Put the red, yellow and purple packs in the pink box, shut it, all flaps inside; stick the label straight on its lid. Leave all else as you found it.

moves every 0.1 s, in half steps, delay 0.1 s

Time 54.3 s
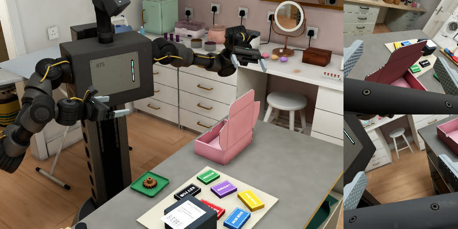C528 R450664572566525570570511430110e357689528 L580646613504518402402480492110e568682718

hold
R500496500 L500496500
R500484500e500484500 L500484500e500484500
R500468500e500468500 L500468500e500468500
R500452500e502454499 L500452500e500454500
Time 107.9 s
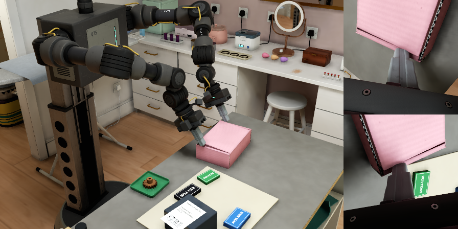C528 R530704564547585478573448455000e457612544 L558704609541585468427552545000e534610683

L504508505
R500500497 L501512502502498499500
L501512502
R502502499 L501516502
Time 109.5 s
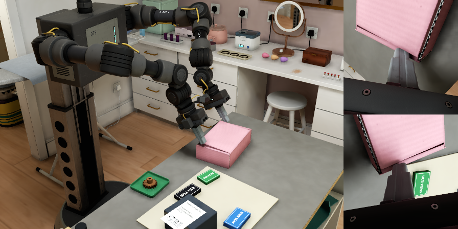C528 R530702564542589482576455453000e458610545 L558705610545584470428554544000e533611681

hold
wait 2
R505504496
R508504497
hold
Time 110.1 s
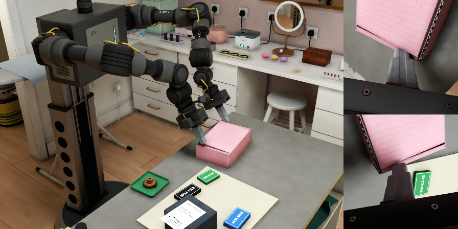C528 R530702564541589482576455453000e458610545 L558705610545584470428554544000e533611681

R504504499
hold
hold
R498504494496500491500
R492508493489500483500
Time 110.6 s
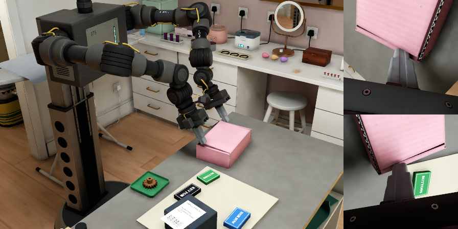C528 R530702564542589482576455453000e458611545 L558705610545584470428554544000e533611681

R494514495492500486500
R500518500
R506514501 L501522504
R507508502
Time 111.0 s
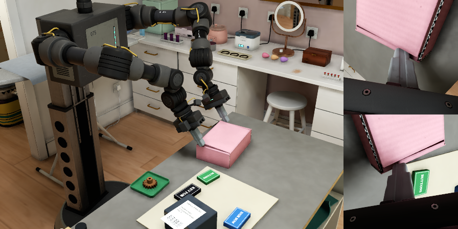C528 R529705563548585478572447455000e456613543 L558705610545584470428554544000e533611681

R508502504
R506502505
R506502508
R507502510
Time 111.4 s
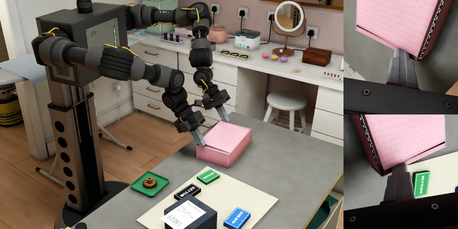C528 R530705563548585478572447455000e457613544 L558705610545584470428555544000e533611681

R507500510501498502500
R509498508504498505500
R508496507505498506500
R508494507506500505500
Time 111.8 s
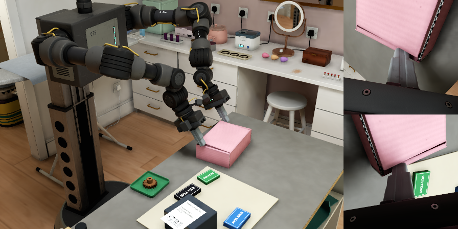C528 R530704564546586478573449455000e458613545 L558705610546584470428555544000e533611681

hold
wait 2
L497522500
L498522497
R505502504
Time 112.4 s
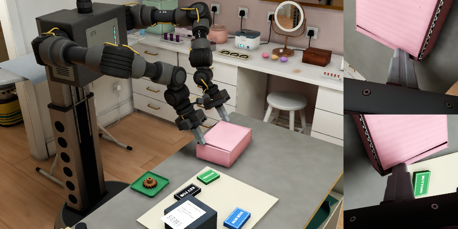C528 R530703564545587479574451454000e458612545 L558705610546584470428555544000e533611681

L496522495
L495522494
R505502504 L494524492
hold
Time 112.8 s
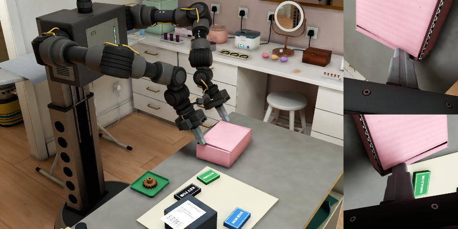C528 R530704564545587479574451454000e458612545 L558705610546584471428555544000e533611680

hold
R507500502
R508496504
R508494504 L495526494
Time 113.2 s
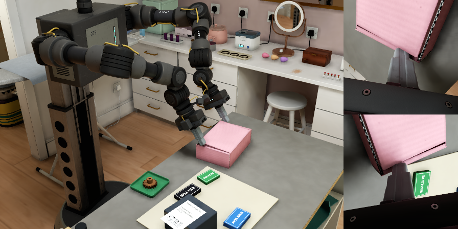C528 R530704564545587479574451454000e458612545 L558705610546584471428555544000e533611680

R508494504
R507496502
R507494502
L493528490
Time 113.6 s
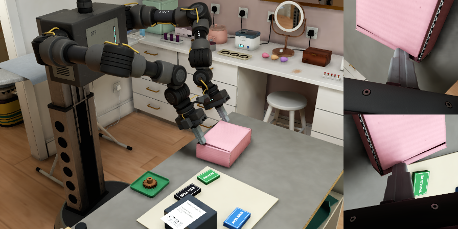C528 R530702564545587479574451454000e458611545 L558705610546584471428555543000e533611680

hold
hold
hold
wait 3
R504506495
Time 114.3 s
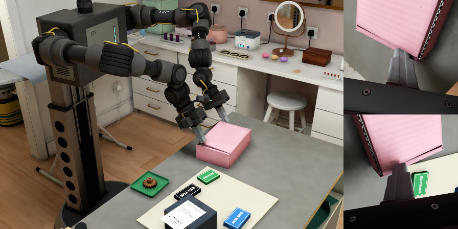C528 R530701565545587480574451454000e458611545 L558705609546583470429555543000e532611679

hold
hold
hold
R500498493 L499504498501500502500
R498498484499498498510 L506488501497502500510
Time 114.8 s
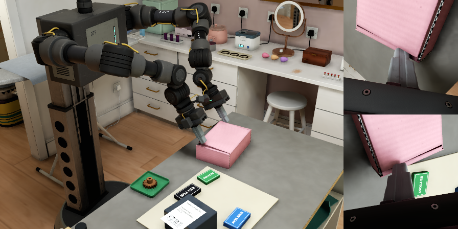C528 R530702564545587480574451454000e458611545 L558705609546583470429555543000e532611679

R501506464498490481500 L525490506485512494500
R505518451499482463520 L543500513470522487520e540538605
R503526445500478454500 L550512520461526485500e545568634
R507530450499476453508 L549524521459526483504e533592639
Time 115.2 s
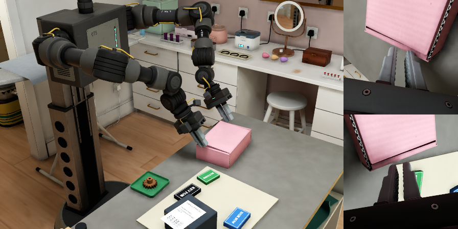C528 R531703558556581483570442459016e451614537 L562703609547578459434562543019e536612689

R514534469498476454500 L537536509462526484500e514594605
R517540489499478456504e453580471 L518552497466524485506e501594564
R519540505500480457500e473582491 L502564483469524486500
R519540508501482462500e481584502 L493576478473524488500
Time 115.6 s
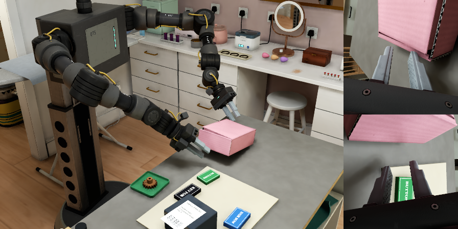C528 R532708553580560493555422470028e437627526 L568703612546557431449580532024e540627711

R516532505501488474500 L489576476487518493500
R514518502 L492560473
R508500507 L497502480
R501492517 L489494498
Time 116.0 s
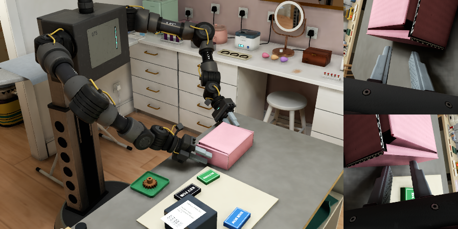C528 R535715554589545500543414474028e435639526 L567714607540544420457586526028e538641711

R502494519 L489494498
R508500514 L494498495
R506498508504500509500 L494496492504500509500
R500486510512498519500 L490486493511500517500
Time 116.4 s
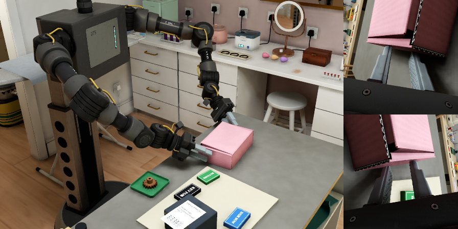C528 R535713556590544499542413474028e436639527 L566713607541544420457586526028e538640710

R494470515518498527500 L482470496516502528500
R489466518524498535500 L476466501519502535500
R487468520526498538500 L477466503522502541500
R491472517528498539500 L478472501523502543500
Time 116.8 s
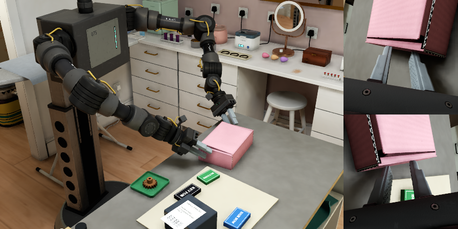C528 R534710557581558504556425466028e436629525 L564709608533558426444576534028e540630710

R491476517527498542500 L480474500524502545500
R489476518527498542500 L478476501526502543500
R487478520526500541500 L477478503524502542500
R488480517528500539500 L478480504523500543500
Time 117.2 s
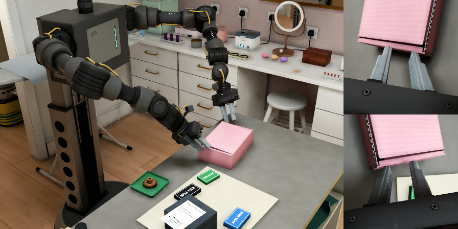C528 R531705559562577516574450455028e439618527 L561704609514577437426550545028e540619706

R488482517529500541500 L480484503523500543500
R488488517529500541500 L481488502524500542500
R489490516526500541500 L480490503524500542500
R488494514526498541500 L478492504523500543500
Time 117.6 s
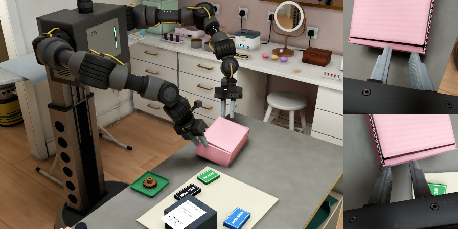C528 R528702561539587530583480449028e444613531 L558701611491587452417520551028e538614697

R487496515526500541500 L479496506523500543500
R484500509524500537500 L484500509522500539500
R490498507515500523500 L491500504515500523500
L496498501507500510500
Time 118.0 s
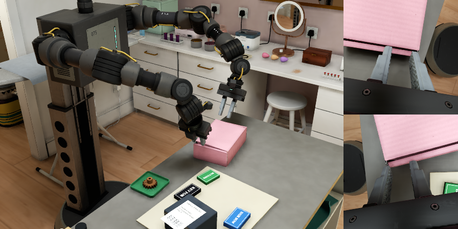C528 R525701564516588545585512448028e453614539 L555700612466587465416488552028e534616682

hold
hold
hold
hold
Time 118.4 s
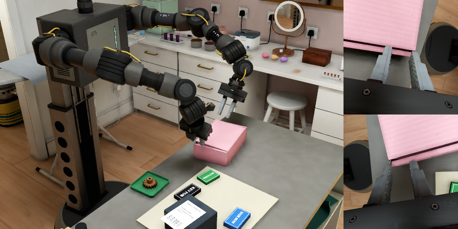C528 R525700564512587548584517449028e455615541 L554700612462587468416483552028e532616679

hold
R498498501 L501500502
R498496504
hold
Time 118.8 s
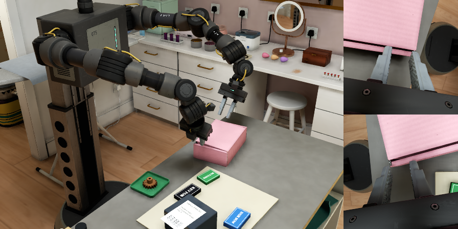C528 R525701564512587548584517449028e455614541 L554700612462587468416483552028e532616679

hold
hold
R502508489487500480500 L508510507489498478500
R505516481474498457500e439490436 L515516513474498457500
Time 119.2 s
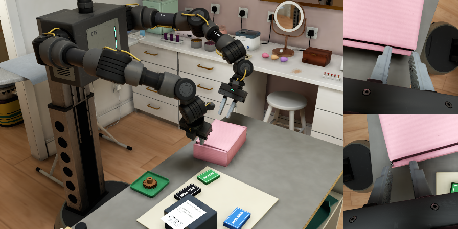C528 R525700565512587548584517449028e455614541 L554700613462587468416483552028e533616679

R506514475465498441500 L521512517465498441500e540492641
R507510480464498437500 L519508515463498438500e527500625
R509512478464498437500 L518510511463498438500
R510514477465498438500 L518512507462498441500
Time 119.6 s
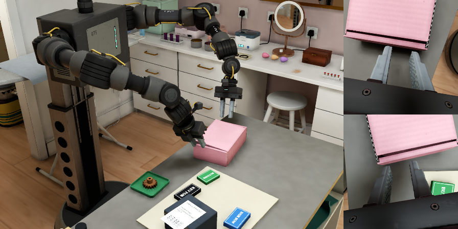C528 R526703561541586530584477451028e442614529 L558703615494587451417523550028e540615702

R514520482470498445500 L516520501467498447500
R514524489474500452500 L513526497472498453500
R518526497477500457500 L513526490473498458500
R519528498476500458500e490566500 L512528486474498459500
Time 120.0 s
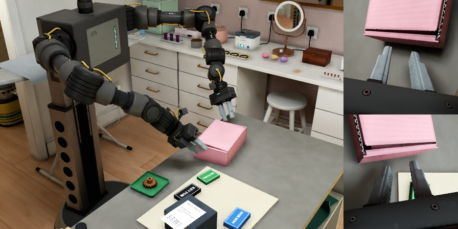C528 R529707557571569514568438461028e433623523 L561707616524570433432561540028e541624715

R519530498476498458500 L511530484474498459500
R518530501477498460500 L508528484477498460500
R512520503485500474500 L503520488484498472500
R508508507493500488500 L499508488
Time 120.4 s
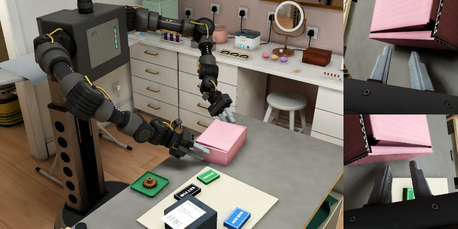C528 R532712557587549505549417474028e432637524 L563712613541549423452583527028e539639717

R507498510 L494500489
R504500512 L493500490
R506498511 L493498490
R506500511 L494500489
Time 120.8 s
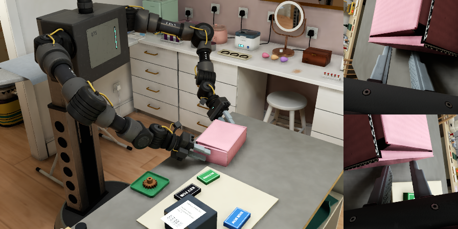C528 R534713558589545504544413476028e433641525 L563713611544544422456587524028e538643716

Le500496487
hold
hold
R504498509502498499500
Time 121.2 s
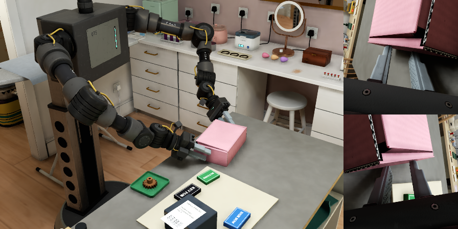C528 R534714559589545503544413476028e434641526 L563713610545544423456587524028e538642714

R504498509 L494498492
L493498490
R504498512 L492498489
R505496514504498502500 L490496487501502504500
R505490514507498510500 L490490487503504510500
R505482514512496516500 L490484487506504518500
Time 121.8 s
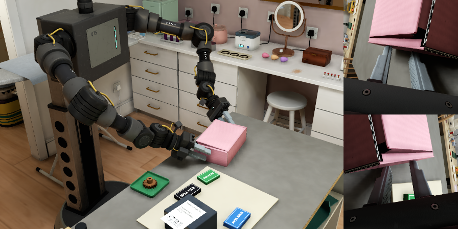C528 R534714559589545502544414476028e434641526 L563713610545545423456586525028e538642714

R505478516516496521500 L490480487509504526500
R505478516515496523500 L490476487512504529500
R507478515517496525500 L490476487512504529500
R505480514518496527500 L489480488513504527500
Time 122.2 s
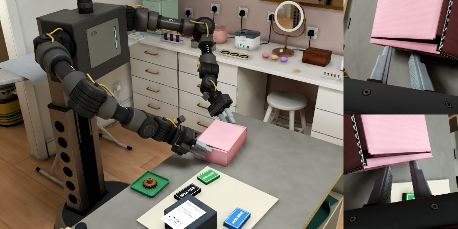C528 R534710559583556506555422470028e435633525 L563710610538556427445577531028e540634714

R505480514519498528500 L490480490513502530500
R504484515517498522500 L492484489509502526500
L492490489505502516500
hold
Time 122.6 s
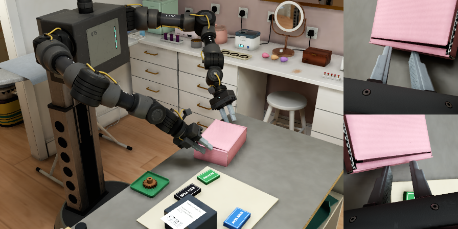C528 R534707559571569512568437463028e437624526 L563707610527569433433564538028e540626711

hold
hold
R499498498502500499472 L500498503498500501472
R492500489497502500500 L507498515500498497500
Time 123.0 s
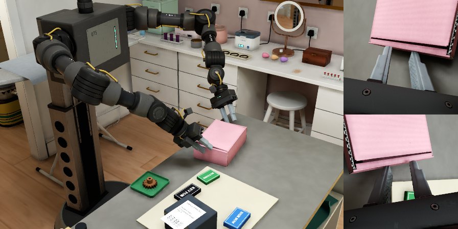C528 R534707559570570513569438462028e438624526 L563706610526570434431562539028e540625711

R483496491485512497500 L500496520503488485500
R476490501473522491500 L485490519507478472500
R473482513465526487500 L471484515508472464500
R471480515462528486500 L469480516508470461500
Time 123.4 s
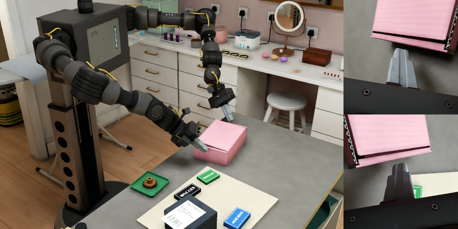C528 R531706558573569501564433464000e437623525 L562706613537569438435567535000e541624711

R471480515462528486500 L469480516510470460500
R474482515465528487500e555514546 L471482515509472463500
R487492515476518491500e546516540 L478492501505482474500e487522434
R501502517 L486504491
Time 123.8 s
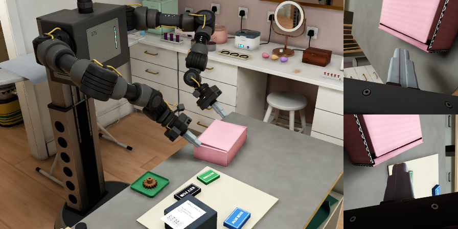C528 R525702561576559471552419471000e445623531 L556702617564559451448580528000e539625701

R507512512 L492512486
R507514512 L491514484
R507510512 L493508488
R504504509 L496504491
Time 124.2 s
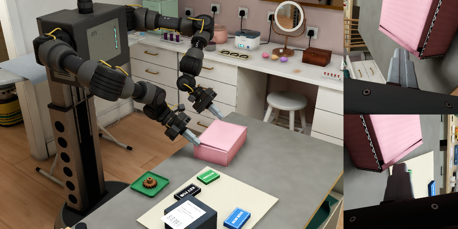C528 R526704564576556466549417474000e450626536 L554703614569556454451583527000e538628694

R503500508 L495500494
R503500508 L496500495
R503500508 L496500495
R503498508 L497500492
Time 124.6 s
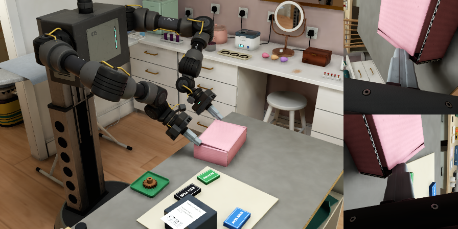C528 R527704566576556466549417474000e451627537 L553704613569556454451583527000e537629692

R506494505502500503500 L498494491501500504500
R510486503505500506500 L503486490503500508500
R511478502507498510500 L507476490504500512500
R513470500510498513500 L507470490507500515500
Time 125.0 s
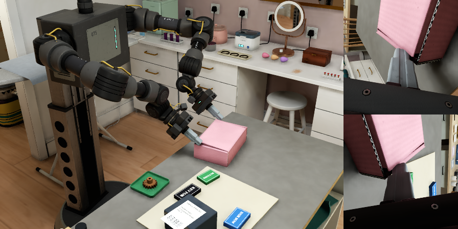C528 R528703565574558466551418473000e451627538 L553703612568558456449581528000e537629692

R514466499512498516500 L507466490508502517500
R516466501512500516500 L507466490508502517500
R511476502507498510500 L506476491504502512500
R506490505504498505500
